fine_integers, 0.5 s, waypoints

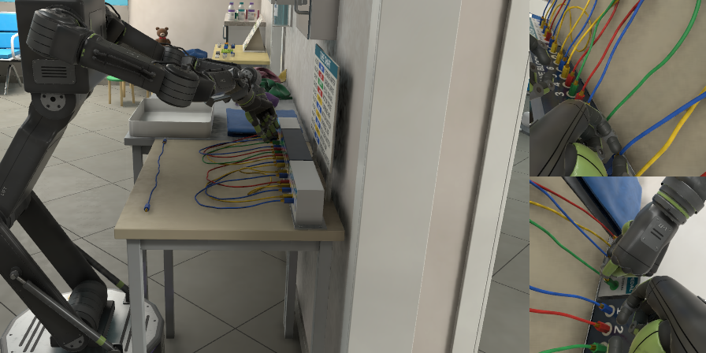R 583 89 91, 44 -17 -88, 35 94 -1, 6, tips 17 32 106, 18 62 108, 7 43 74, -10 40 66, -21 39 59. L 608 225 33, 46 17 -87, 4 98 21, 0, tips 19 -36 106, 19 -54 108, 7 -44 68, -10 -42 60, -21 -41 54. Base. Camera 464 -1668 597, 6 94 -34, 100 -6 3
58287,8873,9113,4713,26168,-1295,580,1740,3191,10611,1809,6213,10771,666,4329,7394,-969,4034,6623,-2099,3883,5945,60816,22475,3350,1229,26579,2718,0,1882,-3571,10643,1911,-5436,10786,665,-4355,6753,-982,-4188,5957,-2122,-4065,5404,0,0,0

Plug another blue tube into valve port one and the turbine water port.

58237,8873,9140,4713,26169,-1299,554,1744,3236,10637,1778,6160,10784,659,4329,7337,-972,4050,6578,-2153,3922,5913,62293,22515,3872,1043,25420,2651,0,1788,-4390,10256,2020,-4638,10332,665,-4470,6383,-979,-4285,5719,-2129,-4164,5187,-3,-2,-2
